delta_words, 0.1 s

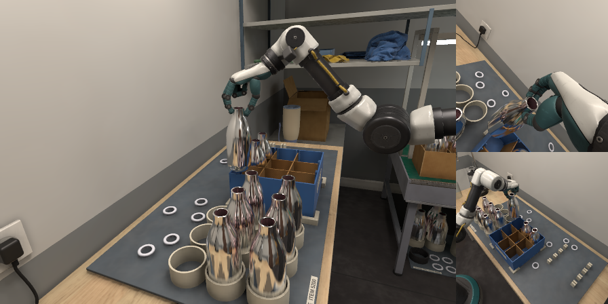R 21 166 758, -24 97 1, -97 -24 4, 28, tips 15 24 124, 24 67 125, 6 66 125, -10 43 56, -22 42 51. Base. Camera 1409, -2 36 93, 100 5 0

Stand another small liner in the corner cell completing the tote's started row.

R right 19 up 1 away 34 tipright 1 close 15t500518496i499492498m500492497r500499500l501500500 B500500500
